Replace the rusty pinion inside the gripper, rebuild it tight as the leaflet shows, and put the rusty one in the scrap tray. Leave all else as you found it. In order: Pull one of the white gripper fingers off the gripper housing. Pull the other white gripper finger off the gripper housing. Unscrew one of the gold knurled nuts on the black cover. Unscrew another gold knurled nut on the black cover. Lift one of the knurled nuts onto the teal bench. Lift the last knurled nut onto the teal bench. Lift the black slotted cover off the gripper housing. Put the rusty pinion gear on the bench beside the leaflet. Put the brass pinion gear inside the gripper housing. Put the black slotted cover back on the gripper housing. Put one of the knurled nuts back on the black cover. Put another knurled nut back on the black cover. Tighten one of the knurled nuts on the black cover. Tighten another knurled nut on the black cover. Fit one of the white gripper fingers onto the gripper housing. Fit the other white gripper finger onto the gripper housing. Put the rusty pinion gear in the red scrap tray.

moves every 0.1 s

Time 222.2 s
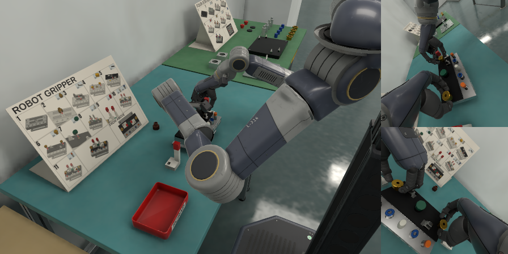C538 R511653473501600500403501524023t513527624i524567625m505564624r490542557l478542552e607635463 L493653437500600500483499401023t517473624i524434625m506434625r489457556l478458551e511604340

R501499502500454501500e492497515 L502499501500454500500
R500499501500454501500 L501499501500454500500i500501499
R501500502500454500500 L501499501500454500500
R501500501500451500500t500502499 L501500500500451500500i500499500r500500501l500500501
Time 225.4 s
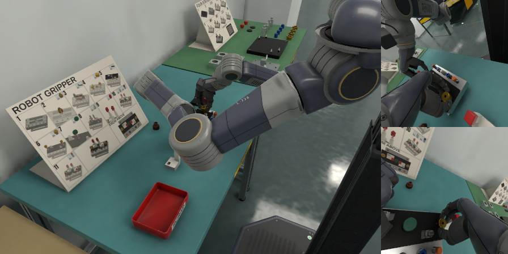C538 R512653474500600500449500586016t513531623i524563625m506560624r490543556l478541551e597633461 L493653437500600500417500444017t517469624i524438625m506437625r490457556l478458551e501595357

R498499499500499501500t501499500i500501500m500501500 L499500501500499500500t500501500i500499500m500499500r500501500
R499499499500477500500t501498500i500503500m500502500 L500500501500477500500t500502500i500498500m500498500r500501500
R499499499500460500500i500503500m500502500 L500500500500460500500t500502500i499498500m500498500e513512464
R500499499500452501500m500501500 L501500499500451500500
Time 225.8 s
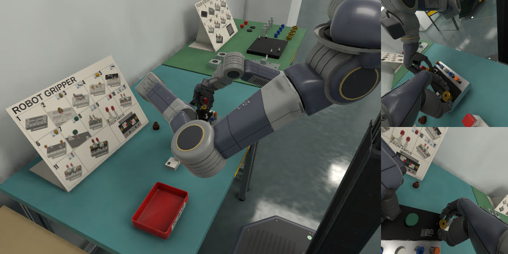C538 R511653473501600500427501568022t513528624i524566625m505563624r490543556l478541551e602634461 L493654438500600499437500423022t517471624i524434625m506435625r490458556l478458551e504598350

R502499500500450501500 L502499499500449500500t500501500e524520464
R502499501500451501500e508501509 L502498500500451501500e528525475
R501499502500453501500 L501499501500453501500
R501500502500454501500e489497517 L502500502500454500500i500502500
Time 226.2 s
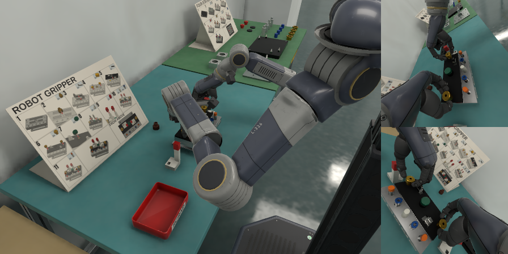C538 R512653473501600500400501501022t514527624i524567625m505564624r490543556l478541551e606634464 L493653437500600499506499400023t517472624i523434625m506434625r490458556l478458550e515607338

R500500500500453500500 L502500501500453500500
R501499501500451500500 L501499500500451500500
R501499501499448500500 L500499500500448501500
R501499501499446500500 L501500500499446501500
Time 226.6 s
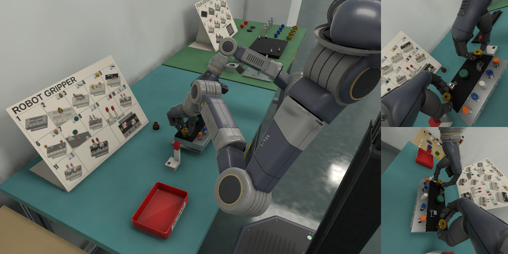C538 R511653473500600500426500433023t514527624i524567625m505564624r490543556l478541551e596631475 L493653438501600501572500431024t517473624i524435625m506434625r490458556l478458550e527620344

R501500501500446500500 L501501500499445500500
R500500501500448500500t501503501i500497501m501498501r500497510l501498509 L501501500499447500500t498501500i500501500m500502500r500502510l501503509e498505546
R500499500500453499500 L501501500499453501500t499496499m500503499r500502509
R501499499500466499500t501503500i500496500m501502500 L501500499499465501500t500489498i499504499m500505498r500500505l501501505
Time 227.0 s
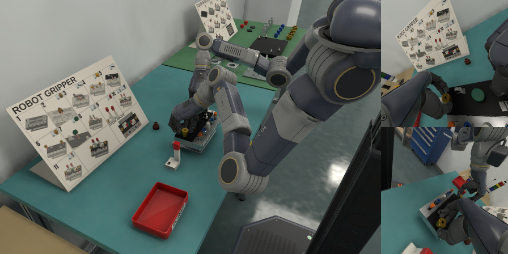C538 R511653474500600500495500400020t515529624i524566626m506563625r490540563l479539558e580621486 L493653438500600501600500501023t515473624i524436625m506435625r490460563l479461557e529624363

R502499499i499498499m500499499l500500502 L502500499499485500500t501482495i499507498m499508497r500499498l500499498
R502499500500506500500t501510497i499495498m500495498r500501499l500500498 L502500499498506500500t502481495i499507498r500500497l501500497
R502499500500527500500t502516495i498491497m499491497r500500497 L501500498498527500500i499506498m499508497r500500497l501500498e502501476
R502499499500543500500t502517494m499491496l501500497 L500500498499543500500t501483495i499506498m500509497r500500497l500499498
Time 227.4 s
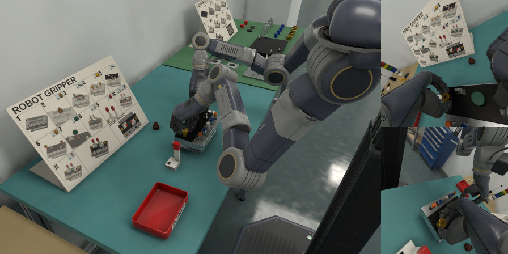C538 R511653474500600500490500401017t514531624i524565625m506562625r490541564l479539558e581622486 L494653438500600500600500496017t516470624i523439624m505437624r490460561l479461556e529625362

R501499499500551500500t503518494i499490497m500490496r500500497l501500497 L500500498500551500500i499507498l500500498e504497456
R501499499500554500500m500491497r500500497 L500500498500555500500t499482494m500507497r500499497l500500498
R501499499500556500500l500500498 L500500499500556500500m500507497l500499498
R501499498500555500500r500500497l500500498 L500500499500555500500e470468468
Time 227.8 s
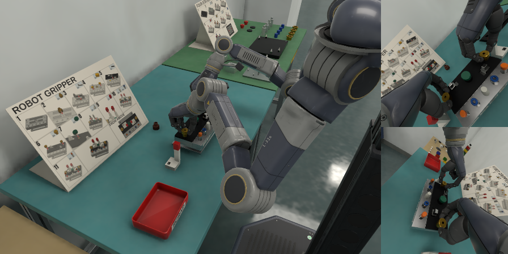C538 R511653474501600500421500438016t513531624i524564625m506561625r490540561l479539555e597631474 L494653438500600500567500426017t517470624i523439624m506438624r490459558l479460553e528620344

R501499498501551501500 L500501498500552500500t498482494r500499498l500499498
R500499498501549501500t505518494r500501497l500501498 L499501498500549499500
R500499498500548501500 L498500499500548499500
R500499498500548501500e505501487 L498500499500548500500r499499499
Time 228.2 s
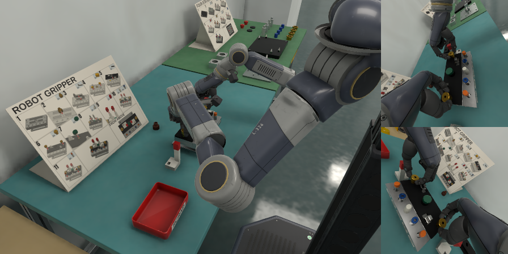C538 R512654474501600500400501509016t513531624i524563625m506561625r490541558l479540553e607634464 L494653438500600499498499400016t517470624i523439624m506438624r490458556l478459551e513605338

R499499498500550500500t505518494r499501499l500501499e494500489 L498500499500550500500
R499499498500553500500 L498500500501553500500
R498499498501551501500 L498500501501550499500
R498499498501544501500t505517495i498493498m500493497r500501499l500501499 L498500501501544499500t497485495i499507498m500507497
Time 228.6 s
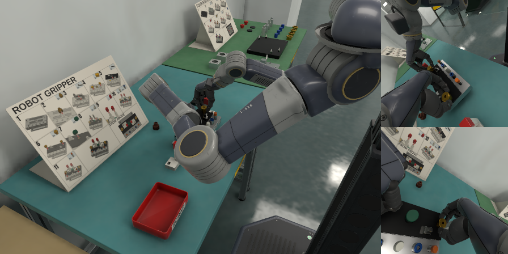C538 R512654474501600500434501575016t513531624i524563625m506561625r490542557l478541552e601634462 L494653437500600499430499428016t517469624i523438625m506437624r490458556l478459551e503598352

R498498499501527501500t502508498i499497499m500497499 L498499501501528500500t499493498i500503499m500503499
R498498499500508501500t501500500i500501500m500501500r500499500l500499500 L499499501500508500500t500501500i500499500m500499500
R499499499500486500500t500499500i501502500m500502500r500499501l500499501 L499500501500486500500t500502500i500499500m500498500
R499499499500465500500t501498500i501503500m500503500 L500500501500466500500t499502500i499499500e511511470
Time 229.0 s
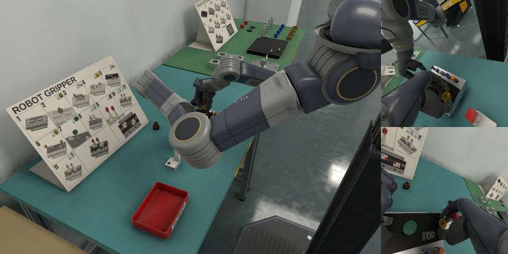C538 R512654474501600500445500584019t513529624i524564625m506563625r490541557l478541552e598633461 L493654438500600500421500439020t517471624i524436625m506436625r490458556l478459551e502597356

R500499499500454501500 L501499500500454500500m500499500
R501499500500450501500i500501500 L501499499500450500500t500501500
R501499501500450501500e512501505 L501499499500450500500e520513468
R501499501500452501500e502500512 L501499500500452501500
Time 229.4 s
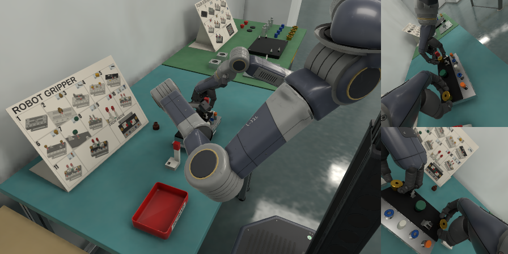C538 R511654473501600500403501525023t514527624i524566625m506565625r490541557l478541552e607634462 L493654437500600499482499402022t517472624i523434625m506435625r490458556l478459551e511603340

R501499502500454501500 L501500501500454500500i500502499
R500499501499455500500 L502500501500455500500
R500499501499454500500 L501499500500454501500
R501499501500451500500 L500499500500451501500
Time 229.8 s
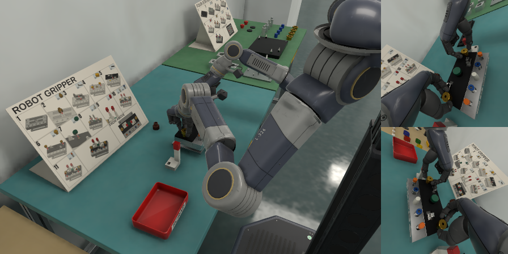C538 R511653474500600500410501457023t514527624i524566625m506565625r490541557l478541552e601633470 L493653438500600500549500413022t517473624i523436624m506435625r490458556l478459551e520613338

R501499501500447500500 L501499501500447500500
R501499500499445500500 L501500500499445500500t500499500i500499500
R501499501499446500500t501502500i499499500m501498500r500499509l501498508 L501501500499445500500t499501500i501499501m501501500r500502507l501502506e505513548
R500499501500451500500t501505500i499496500m501497500 L501501500499450501500i501501501m501504500r500502510l501502509
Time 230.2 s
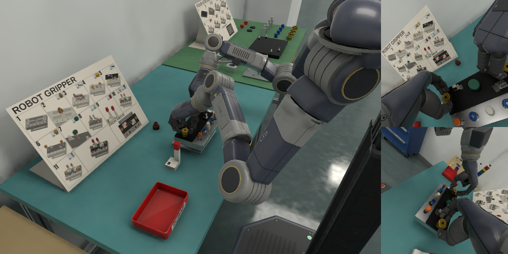C538 R511653474500600500469500405022t514528624i524566625m506564625r490540559l478540554e586625482 L493653438501600501597499475023t516473624i523435624m506435625r490458557l478459552e528624355

R500499500500458500500l501499506 L501500499498458501500m500504501
R501499499500473499500t501502500i500499500m500499500 L502500498499473500500t499499500i500499500m500499500
Rt501508497i499496498m499497498r500501498l500500498 L503500499t500491499i499502499m499501499r501500500l500500499
R503499500500499500500t502515495i499492498m499493497r500500497l501500497 L503500499499498500500t501484496i499506498m500506497r500500497l500500497
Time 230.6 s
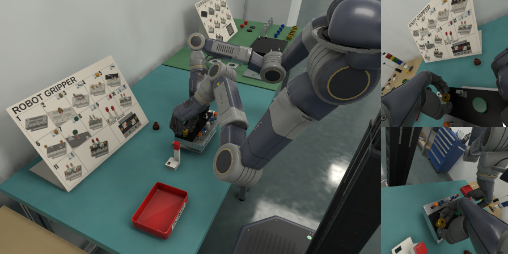C538 R511653474500600500510500401018t515531624i524566625m506562625r490540565l479539559e577619487 L493653438500600501599500517022t515473624i524436625m506436625r490460566l479461559e527624367

Ri499492498r500500497 Lt501486497m500506498l501500497
Rt502517494i499491497m500493497r500500497l501501497 Lt501487497m500507498r500500497l501499497
R502499499500502500500t503519493i499489496m500492496r500500497 L500499500500502500500t501486496i499505499m499508497r500500497
R502499499500505500500t503521493i498488496m500490496r500500497l500500498 L500499500500505500500t501485496i499506499m499509497l500500498
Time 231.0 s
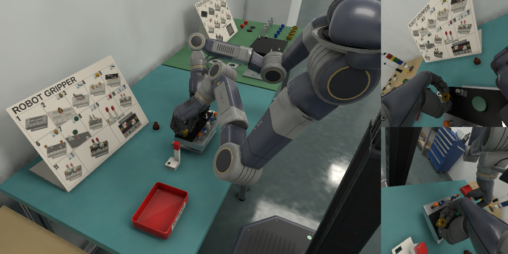C538 R511653474500600500509500400015t514533623i524565625m506561624r490540561l479540555e577619487 L493653438500600500599500516017t516470624i524438624m506437625r490460562l479460556e527624367

R502499499500517500500r500500497l500500498 L501500499500517500500t501483495i499507499r500500497l500500498e499499484
R502499499500532500500l500500498 L501500499500531500500t501480493i499508497m500510496l500500498
R502499499500541500500r500501497l500501498 L501500499500541500500t501478492i499508497m500510496r500499497l500499498
R502499499500546500500 L501500499500546500500t501477492i498508497l500499498e502495460
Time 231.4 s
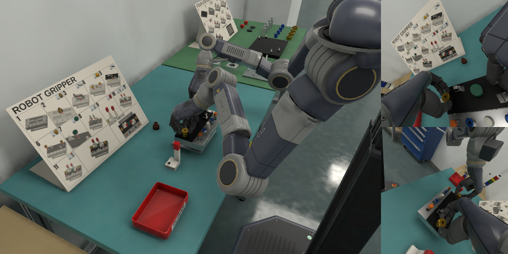C538 R511653474500600500469500405015t513532624i523564625m506561624r490540558l479540553e586625482 L494653438500600500597500475016t516470624i524439624m506438625r490459559l479460553e529624356

R502499499500548500500 L500500499500547500500r500499498
R501499499500548500500t505521492i499489497r500501499l500501499 L500500499500547500500r500499499l500499499e485481465
R501499498500548500500 L500500499501547500500
R501499498500548500500 L500500499501547499500
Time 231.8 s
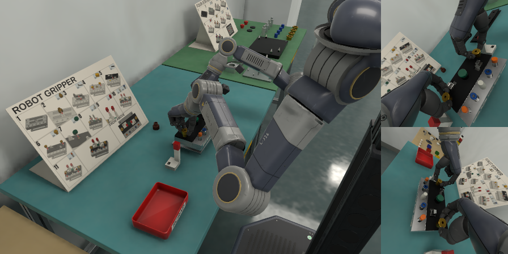C538 R511654474501600500414501449015t512532624i524564625m506561624r490542557l478541552e599633471 L494653438500600499556500417016t517470624i523439625m506438625r490458557l478458551e523616341

R501499498500547501500t506522492r499501499 L499500499500546499500t500478492i499509497r499499499l500500499
R500499498500546501500 L499500499500545500500
R500499498500546501500 L499500499501545500500
R500499498500547501500 L499500500501546499500
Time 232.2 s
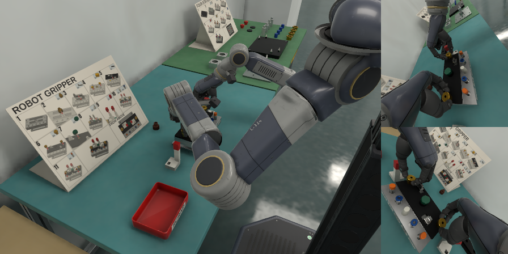C538 R512654474501600500401501516015t511532623i524563625m506561624r490542556l478542551e607635464 L494653438499600499491499400016t517469624i523438625m506438625r490457556l478458551e511603338

R499499498500544501500 L499500500500543499500t498479493r500499500
R499499498500538501500t510522492r500501500l500500499 L499500500500538500500
R499498499500526501500 L499499501501525500500
Rt513521493i498492498 L500499501500511499500t494480493i498512496
